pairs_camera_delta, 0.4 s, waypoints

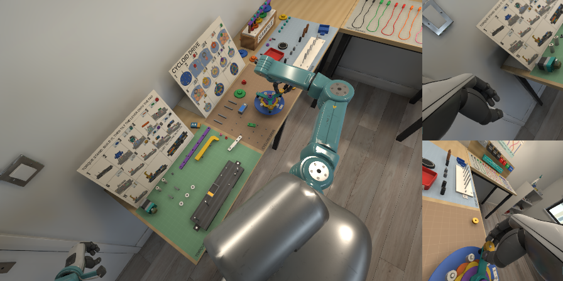R 335 -238 1025, 13 46 88, 97 -23 -2, 17, tips 15 29 124, 24 61 125, 6 61 125. L -392 392 732, 13 47 87, 63 64 -45, 16, tips 15 -31 125, 24 -63 126, 7 -63 126. Base. Camera 916, -13 -47 -87

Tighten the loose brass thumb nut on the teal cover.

R: position x=+0 y=+1 z=+0 rotation rx=+3.1 ry=+11.2 rz=+21.2 grip=-15 thumb thumb_x=+0 thumb_y=+2 thumb_z=+0 index index_x=+0 index_y=-1 index_z=+0 middle middle_x=+0 middle_y=-1 middle_z=+0 | L: position x=+0 y=+0 z=+0 thumb thumb_x=+0 thumb_y=+1 thumb_z=+0 index index_x=+0 index_y=+0 index_z=+0 middle middle_x=+0 middle_y=+0 middle_z=+0 | base forward=+0 left=+1 turn_left=+0.0
